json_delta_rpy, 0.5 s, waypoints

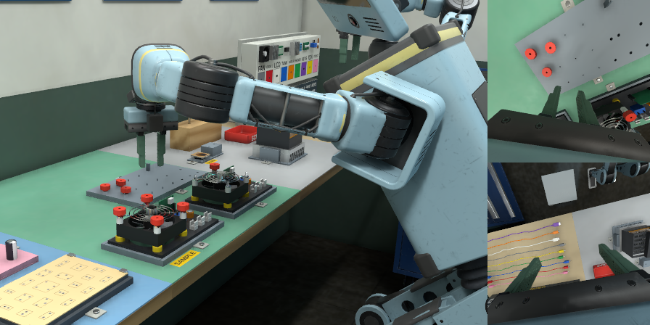R 376 -480 273, 0 0 -100, 0 100 0, 110. L 576 286 89, 0 0 -100, -64 -77 0, 31. Base. Camera -185 1335 470, 43 -86 -28, -89 -46 4

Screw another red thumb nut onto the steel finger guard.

{"right": {"position": {"x": 0.1, "y": 0.0, "z": -0.2}}, "left": {"position": {"x": 41.0, "y": 32.6, "z": -27.0}, "rotation": {"roll": 0.0, "pitch": -0.2, "yaw": 53.9}}}
